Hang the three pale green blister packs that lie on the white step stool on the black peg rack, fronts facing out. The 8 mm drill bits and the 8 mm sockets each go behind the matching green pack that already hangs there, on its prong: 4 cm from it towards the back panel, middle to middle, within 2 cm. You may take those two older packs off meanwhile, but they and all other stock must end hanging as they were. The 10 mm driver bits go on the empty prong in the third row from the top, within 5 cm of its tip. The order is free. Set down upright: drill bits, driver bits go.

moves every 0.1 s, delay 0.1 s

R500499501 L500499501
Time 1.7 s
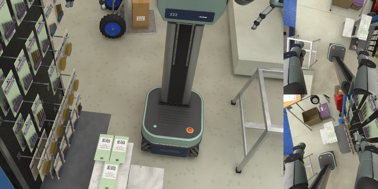C549 R453679520496587451407515533126t500425646i512574647m488574647e440662619 L639701516491596473400490500126t500575645i512426647m488426647e699670584

R507504503502499499500 L497504495500502502500
R518512505505497497500 L491512487501506505500
R530520508508496494500 L485522478502510508500
R539527512511495492500t500501500i500499500m500499500 L481531471502513510500t500499500i500501500m500501500
R541529516512495492500t500509500i500491500m500491500 L477536471502513512500t500491500i500509500m500509500
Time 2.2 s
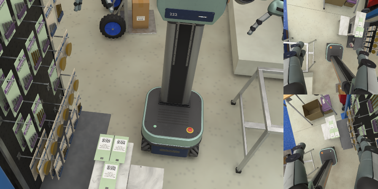C549 R464688523506592461406518530126t500425646i512574647m488574647e441660618 L633710508478595477403480512126t500575645i512426647m488426647e702678572

R541529520514495491500t500512500i500488500m500488500 L475539473502512514500t500488500i500512500m500512500e504546464
R540528523514495490500t500511500i500489500m500489500 L474540476501509515500t500489500i500511500m500511500e502540473
R539527525514496490500t500508499i500490499m500490499 L473541477500507516500t500491500i500511500m500511500e500525486
R535524523514497490500t500507500i500489500m500489500e500496494 L476537481499504516500t500493500i500511500m500511500e499523491
R529520520512498490500t500506500i500489500m500489500e501496494 L479530486499501514500t500494500i500511500m500511500e498538492
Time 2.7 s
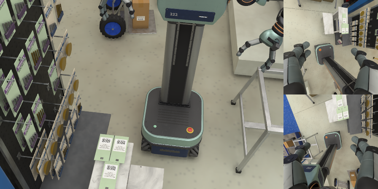C549 R486703535524596486408527529099t500440646i512556647m488556647e441657616 L619731495449585486415454526099t500559646i512443647m488443647e703696559

R527518518511499491500t500506500i500488500m500488500 L480527487499499514500t500494500i500511500m500511500e494561490
R529517517511499489500t500507500i500489500m500489500 L478526485499497515500t500494500i500511500m500511500
R532518517512499487500t500508500i500489500m500489500 L473527483500495516500t500493500i500511500m500511500
R532517515512500486500t500508500i500488500m500488500 L470524482501493516500t500492500i500511500m500511500
R530515513512501485500t500508500i500488500m500488500 L468519482501491516500t500491500i500512500m500512500
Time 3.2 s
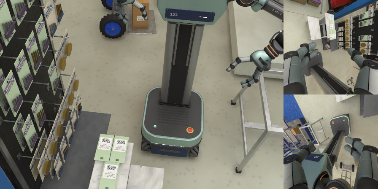C549 R501712543541591505413537533076t500449646i512542647m488542647e440658612 L607744487430569483429434523077t500551646i512458647m488458647e696727555

R530512511511503484500t500509500i500488500m500488500 L469516478502490516500t500491500i500512500m500512500
R528510507510504483500t500509500i500488500m500488500 L472515473503490516500t500491500i500512500m500512500
R526507502509505483500t500509500i500488500m500488500 L476517466504491516500t500491500i500512500m500512500
R524505498508505483500t500512500i500493500m500493500 L479519459504492515500t500489500i500506500m500506500
R523503495507506484500t500512500i500494500m500494500 L483522455503493514500t500488500i500505500m500505500
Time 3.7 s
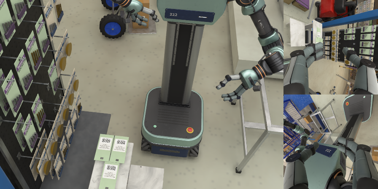C549 R518717547569570518432555549043t500464646i512524647m488524647e431671601 L591755469415545472451413506044t500537646i512475647m488475647e663764552

R521502493507507484500t500512500i500496500m500496500 L487525455503495512500t500487500
R519501492507508484500t500506500i500498500m500498500e488546488 L488527457503496510500t500496499i500505499m500505499
R516501491507509485500t500507498i500492498m500492498e489551490 L485529459503498509500t500498500i500501500m500501500
R514500491508509485500t500505500i500499500m500499500e494546492 L478530465502499508500t500497500
R514500491508509485500t500506499i500496499m500496499e496543495 L471532469503500508500t500496500i500499500m500499500e478499488
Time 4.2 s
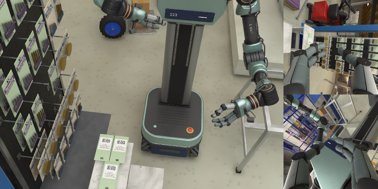C549 R528718541589544514458563565023t500477645i512517646m488517646e426692595 L581770446409530471469405498031t500527646i512479647m488479647e641769541

R513499491508509486500t500500501i500502501m500502501e499528498 L466530477503501508500e464495479
R511499491509509486500t500501500e500514500 L460528484503502507500e479494487
R510499490509510486500e500508501 L455526491503503506500e464489481
R508499489509510487500e501512503 L452524497503504505500
R506499490510510487500i500501500m500501500e501518503 L451519502503505505500
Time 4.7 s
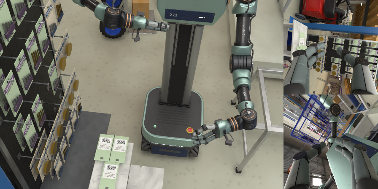C549 R533717535598518503487558580023t500479645i512519647m488519647e426702595 L558785438404519477482402494028t500524646i512478647m488478647e622764530

R505500490510510487500e503529506 L453518508503505504500
R503500493507507491500e503525507 L468510508501504502500
Re502512503 L487504505
L500499501500500500500
hold
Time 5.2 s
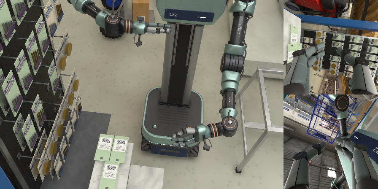C549 R534717531600505495502550587023t500479645i512519647m488519647e427711597 L544790440403515483486401493028t500524646i512478647m488478647e614761526

L502499501
R501500498503503497500 L493501503500501500500
R500500492508507492500e505524507 L483504506501502501500
R499501488511509488500 L484503506501502501500
R497503487511510488500 L493501504
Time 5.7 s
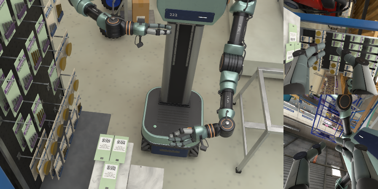C549 R534717528599496487514541590023t500479645i512519647m488519647e429721599 L539792442402514485487401492028t500524646i512478647m488478647e611759525

R495504486511510488500
R494505486511510489500
R493506485512510489500
R490508485512510488500
R488510485511509488500
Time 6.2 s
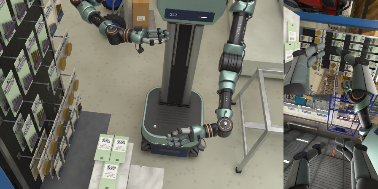C549 R530720519592479466537515592023t500479645i512519647m488519647e435734607 L539792442402515485487401492028t500524646i512478647m488478647e611759525

R487512485512509489500
R486514486512509489500
R485516486512509488500
R483518487512509488500
R483519488512509488500
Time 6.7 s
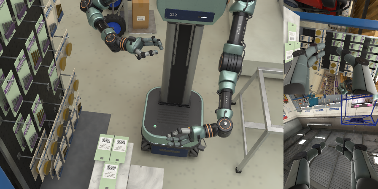C549 R521729510579470446552485584023t500479645i512519647m488519647e445745615 L539792442402515485487401492028t500524646i512478647m488478647e611759525

R482521489512509488500
R481523489512509488500
R480525491512508488500
R480527492512509487500
R480529494511509487500
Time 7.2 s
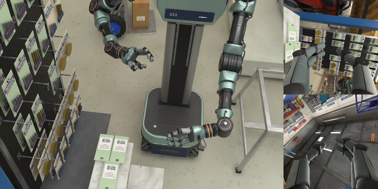C549 R510742503561468427557455568023t500479645i512519647m488519647e455753623 L539792442402515485487401492028t500524646i512478647m488478647e611759525

R480530495511508487500
R480532497511508487500
R480533499510508487500
R480535501510509486500
R481536503510509486500
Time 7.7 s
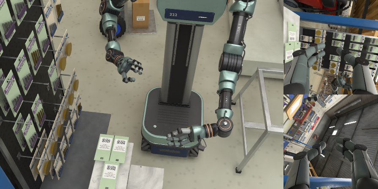C549 R498760501541470414551429549023t500479645i512519647m488519647e467758629 L539792442402515485487401492028t500524646i512478647m488478647e611759525

R482539505510509486500
R484539506509508486500
R485539509509509486500
R486539511509509486500
R488541514509509485500
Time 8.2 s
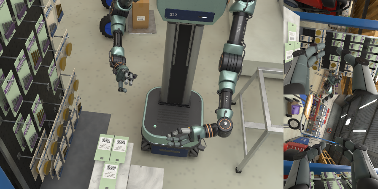C549 R490779504521477405538412530023t500479645i512519647m488519647e477762633 L539792442402515485487401492028t500524646i512478647m488478647e611759525

R490541516509509485500
R493541518508510486500
R495541519508510486500
R497540521508510486500
R499540523508510486500
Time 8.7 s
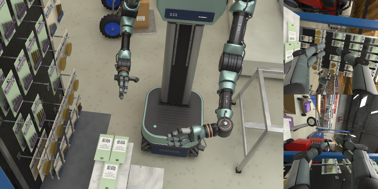C549 R484802513499489401516402510023t500479645i512519647m488519647e491764636 L539792442402515485487401492028t500524646i512478647m488478647e611759525

R501534522507508488500
R502526518505506491500
R501515511503504495500
R501506504
hold
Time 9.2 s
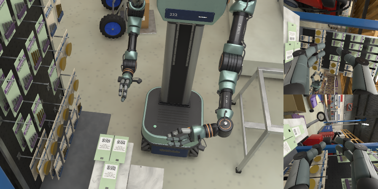C549 R484817522486500401500400500023t500479645i512519647m488519647e500764638 L539792442402515485487401492028t500524646i512478647m488478647e611759525

hold
hold
hold
R500498501 L501498501
L501498502
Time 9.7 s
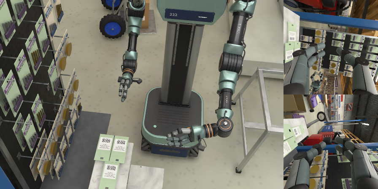C549 R484817521486500401500400500023t500479645i512519647m488519647e500764638 L539792442402515485487401492028t500524646i512478647m488478647e611759525

R501498501 L501498502
hold
hold
hold
R500501501 L500501501
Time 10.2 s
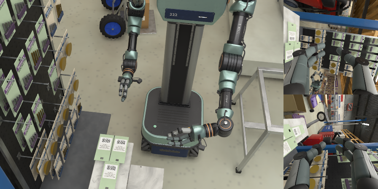C549 R484816521486500401500400500023t500479645i512519647m488519647e500764639 L539791442402515485487401492028t500524646i512478647m488478647e611760526

R500505501e499506500 L501505501e500505499
R500511500e499513500 L501510500e500512499
R500516500e500518501 L501516500e500518499
R500520500e500521500 L500520501e500520499
R501525501e501523498 L500525501e500519497
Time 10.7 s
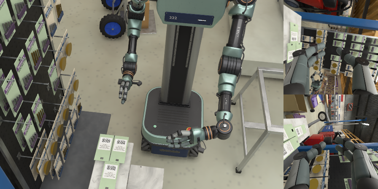C549 R484824521486500401500400500023t500479645i512519647m488519647e500771638 L539799442402515485487401492028t500524646i512478647m488478647e611766525

R501524501e501522498 L500523501e500518497
R500521501e500521499 L501520501e500519498
R500519501e500520500 L501520501e500520499
R500520501e500521500 L501520501e500520499
R501519501e500520500 L500519501e500520500
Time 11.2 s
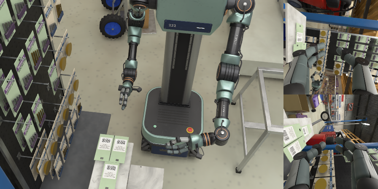C549 R484836522486500401500400500023t500479645i512519647m488519647e500782638 L539811442402515485487401492028t500524646i512478647m488478647e611777525

R501519500e500520500 L500519501e500520499
R500519501e500520500 L500518501e500520499
R500520501e500521500 L501519501e500520499
R500518501e500520501 L501519501e500520500
R501518500e500520500 L500519501e500520499
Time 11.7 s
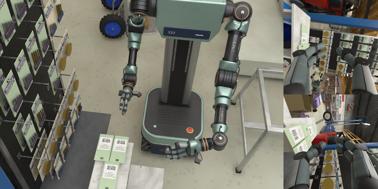C549 R484847522486500401500400500023t500479645i512519647m488519647e500793638 L539822442402515485487401492028t500524646i512478647m488478647e611788525

R501519500e500521500 L500519500e500520499
R500522501e500522499 L500521501e500521499
R500520501e499521500 L501519501e500521500
R500518501e500520500 L501518501e500520500
R500518501e500520500 L501518501e500520499
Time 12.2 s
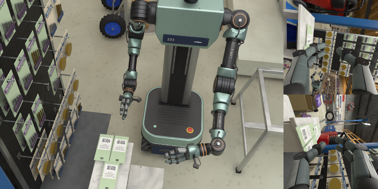C549 R484858522486500401500400500023t500479645i512519647m488519647e500804638 L539833442402515485487401492028t500524646i512478647m488478647e611799525

R500519500e500520500 L500519501e500520499
R501517500e500519501 L500517500e500520500
R501514500e499519503 L500514500e500523502
R500508501e499512503 L500507501e500516502
Le500506501
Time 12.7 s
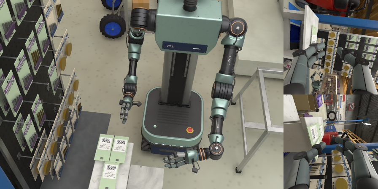C549 R484866521486500401500400500023t500479645i512519647m488519647e500814639 L539841442402515485486401492028t500524646i512478647m488478647e611809526

hold
hold
hold
R501502500
R500512497
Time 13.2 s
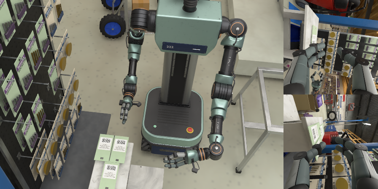C549 R484867522486500401500400500023t500479645i512519647m488519647e500814638 L539841442402515485487401492028t500524646i512478647m488478647e611809526

R500524494
R500532493
R499534491
R498528486
R498519481500501500500
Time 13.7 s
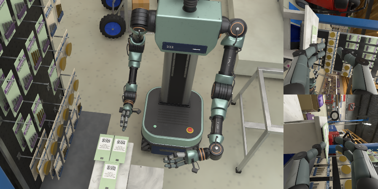C549 R484882517486499401500400501023t500479645i512519647m488519647e501822625 L539841442402515485487401492028t500524646i512478647m488478647e611809526

R497510479
R497503479500500500500
R497499479
R498499482
R499499489
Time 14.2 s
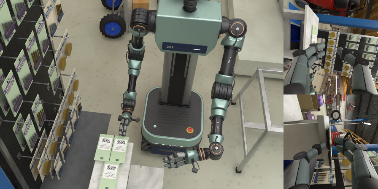C549 R482885506486499401500400501023t500479645i512519647m488519647e501825616 L539841442402515485487401492028t500524646i512478647m488478647e611809526

hold
L501499501
Rt500504500i500495500m500495500
Rt500505500i500494500m500494500
R500499500
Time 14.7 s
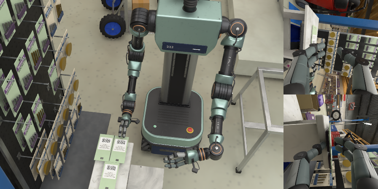C549 R482885504486499401500400501018t500482645i512516647m488516647e501826614 L539841442402515485487401492028t500524646i512478647m488478647e611810526

Rt500505500i500494500m500494500
Rt500505500i500494500m500494500
Rt500505500i500494500m500494500
Rt500505500i500494499m500494499
Rt500505500i500494499m500494499
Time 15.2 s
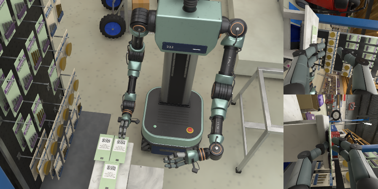C549 R482885504486499401500400501003t500489645i512508647m488508647e501826614 L539841442402515485487401492028t500524646i512478647m488478647e611810526

Rt500505500
Rt500504498i500497499m500497499
Rt500511494i500492496m500492496
Rt500518490i500486493m500486493
Rt500519489i500485492m500485492
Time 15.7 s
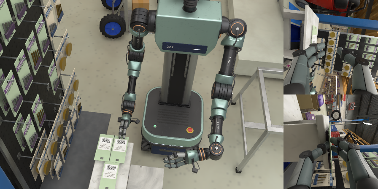C549 R482885504486499401500400501000t500491645i512505646m488506646e501826614 L539841442402515485487401492028t500524646i512478647m488478647e611810526

R500497501t500519489i500485492m500485492
R500488501t500519490
R501478500i500485493m500485493
R503468498501502499500
R506462496502505498500
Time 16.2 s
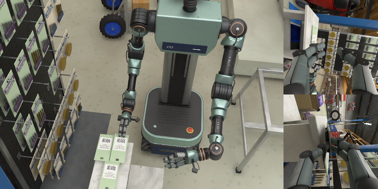C549 R482877504485500401499400500000t500492644i512505646m488505646e501824620 L539841442402515485487401492028t500524646i512478647m488478647e611810526

R512456494504506497500
R517453493505506496500
R519451494504503496500
R520450496503500496500
R520451494502496496500
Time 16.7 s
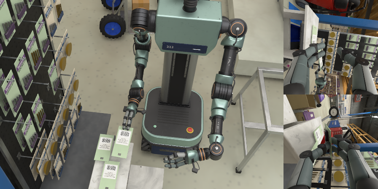C549 R491853501478510403492401492000t500492644i512506646m488505646e514818631 L539841442402514485487401492028t500524646i512478647m488478647e611809526

R519452490501494496500
R516462486500493497500
R513472483498492498500
R513476480497491498500
R514477472498489498500
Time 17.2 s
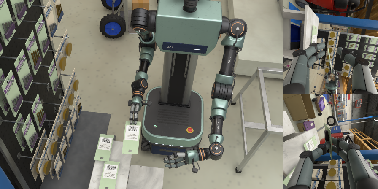C549 R499836494489511401488401490000t500492644i512506646m488505646e520818630 L539841442402514485487401492028t500524646i512478647m488478647e611809526

R516477463498488498500
R517479458499487498500
R515480458499487498500
R511482466499490499500
R508485476500492500500
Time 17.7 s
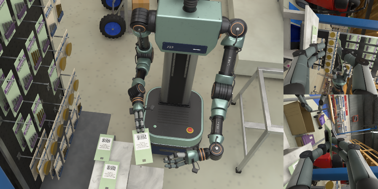C549 R508824472512509401487401489000t500492644i512506646m488505646e513827608 L539841442402515485487401492028t500524646i512478647m488478647e611810526

R506490487
Rt500517491i500484492m500484492
R501499500
R500499501
hold
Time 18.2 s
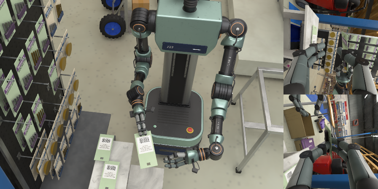C549 R510822468516510402488401488000t500492644i512506646m488505646e512828604 L539841442402515485487401492028t500524646i512478647m488478647e611810526

L498493500502499500500
L496486500505498501500
L493480501508498501500
L491476501510497500500
L488475500510497500500
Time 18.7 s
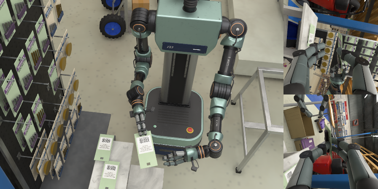C549 R510822468516510402488401488000t500492644i512506646m488505646e512828604 L536834442403516483488403480028t500524646i512478647m488478647e609811529

L485478499510497501500
L482485498507498501500
L480494497
L481500497
L482501497
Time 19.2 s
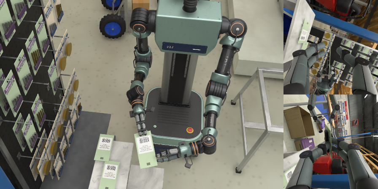C549 R510822469516510402487401488000t500492644i512506646m488505646e512828604 L527828440403517482489405470028t500524646i512478647m488478647e603809527

L489501499
hold
hold
Lt500497500i500502500m500502500
Lt500494500i500505500m500505500
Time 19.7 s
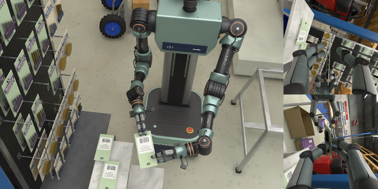C549 R510822469516510402487401488000t500492644i512506646m488505646e512828604 L524829440403517482489405471028t500524646i512478647m488478647e602807526

Ri500483491
Lt500494500i500505500m500505500
L500499501t500494500i500505500m500505500
Lt500494500i500505500m500505500
Lt500494500i500505500m500505500
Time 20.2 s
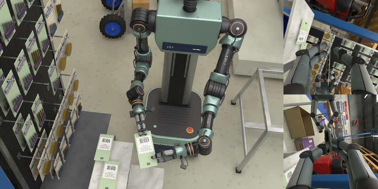C549 R510822469516510402487401488000t500492644i512505646m488505646e512828604 L524829440403517482489405470012t500514646i512485647m488485647e602807526

Lt500494500i500505500m500505500
Lt500494500i500505500m500505500
Lt500495500i500505500m500505500
Lt500496500i500505500m500505500
Lt500497499i500502499m500502499
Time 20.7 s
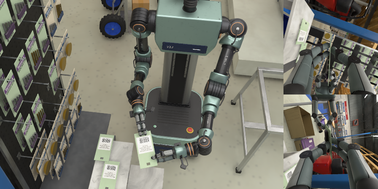C549 R510822469516510402487401488000t500492644i512505646m488505646e512828604 L524829440403517482489405470000t500508646i512491647m488491647e602807526

Lt500490494i500507496m500507496
Lt500482489i500513493m500513493
Lt500479488i500516492m500516492
Rt500514493i500486492m500486493
Rt500506497i500494497m500494497 Lt500481489
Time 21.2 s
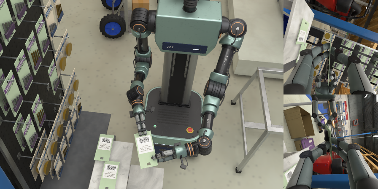C549 R510822469516510402487401488000t500492644i512505646m488505646e512828604 L524829440403517482489405470000t500505645i512492646m488492646e602807526

Rt500499500i500501500m500501500
Rt500498500i500502500m500502500
Rt500497500i500503500m500503500
Rt500496500i500504500m500504500
Rt500488500i500512500m500512500
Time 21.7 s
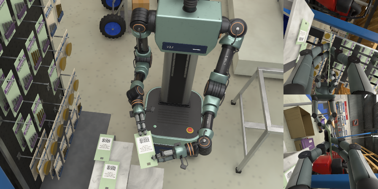C549 R510822469516509402487401488002t500489645i512508646m488508646e512828604 L524829440403517482489405470000t500505645i512492646m488492646e602807526

Rt500480500i500517500m500517500
Rt500479500
Rt500482500
Rt500496501
R499498510t500505501
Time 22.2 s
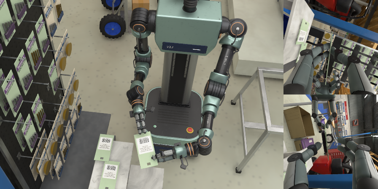C549 R510822469516509402487401488043t500465645i512525646m488525646e512828604 L524829440403517482489405471000t500505645i512493646m488491646e602807526

R496497522t500508501
R492493526501501501500
R490489523503503503500
R487485513505505506500
R484481504506506508500 L501499501501500500500
